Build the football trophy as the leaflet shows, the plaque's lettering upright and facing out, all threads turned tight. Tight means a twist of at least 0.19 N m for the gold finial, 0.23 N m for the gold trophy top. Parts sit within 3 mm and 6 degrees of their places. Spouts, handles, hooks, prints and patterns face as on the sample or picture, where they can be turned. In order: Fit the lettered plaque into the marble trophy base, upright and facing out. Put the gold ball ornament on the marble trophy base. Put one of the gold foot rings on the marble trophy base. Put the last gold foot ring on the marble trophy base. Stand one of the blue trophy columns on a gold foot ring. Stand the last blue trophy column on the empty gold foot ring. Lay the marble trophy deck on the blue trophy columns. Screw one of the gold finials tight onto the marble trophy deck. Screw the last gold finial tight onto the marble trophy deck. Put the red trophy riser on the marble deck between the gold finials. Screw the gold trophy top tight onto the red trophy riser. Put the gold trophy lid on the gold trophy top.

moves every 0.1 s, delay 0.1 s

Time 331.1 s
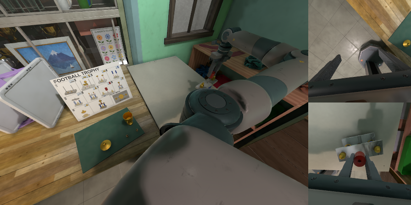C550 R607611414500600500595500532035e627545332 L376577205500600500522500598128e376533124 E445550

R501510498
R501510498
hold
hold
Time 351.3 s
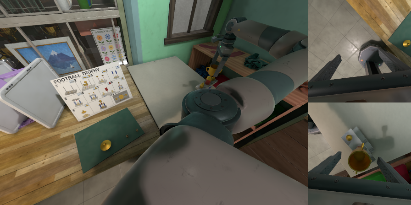C550 R607601414500600500508500600122e626536331 L376578205500600500522500598128e376533123 E445550

R500498499500454500500
R500499499500473500500
hold
hold
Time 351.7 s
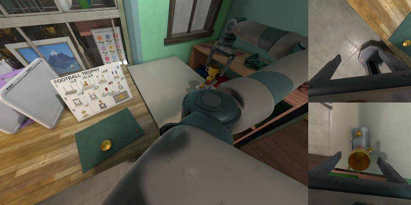C550 R607601415500600500453500588122e626537332 L376578205500600500522500598128e376533123 E445550

hold
hold
R500499498500500500460
R500499498500500500460
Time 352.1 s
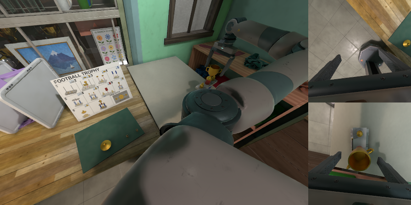C550 R607601414500600500450500587122e626537332 L376578205500600500522500598128e376533123 E445550

R500499498500500500460
R501498499500500500460
R501498499500500500460
R501498499500500500490
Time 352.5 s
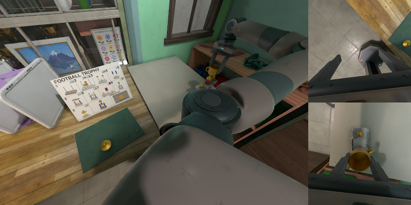C550 R607601414500600500450500587063e626537332 L376578205500600500522500598128e376533123 E445550

R501498499500503500490
R501498499500520500490e500502500
R501498499500539500500
R501498499500558500500
R501498499500568500500e499498502
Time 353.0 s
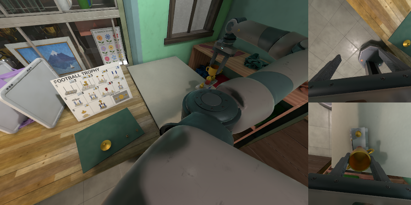C550 R607601414500600500458500591063e626537332 L376578205500600500522500598128e376533123 E445550

R501498499500573500500
R501498499500575500500
R500498499500575500500e499495501
R500498499500576500500
